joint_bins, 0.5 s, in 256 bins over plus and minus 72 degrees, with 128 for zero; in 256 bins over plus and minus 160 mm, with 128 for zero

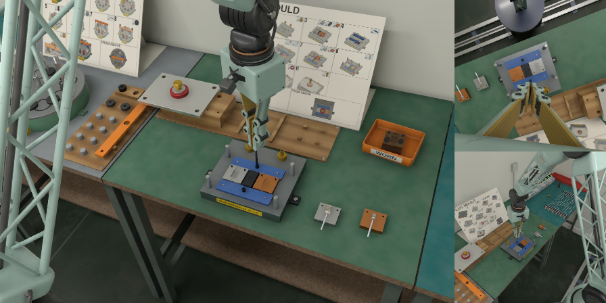R joints 11 27 121 0 33 17, 641 -120 912, 0 0 -100, 47 88 0, 3. Torso joints 34. Base. Camera -55 -458 1672, 60 36 -72, 44 -90 -9

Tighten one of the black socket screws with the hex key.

128 128 128 129 128 49 0 128 128 128 128
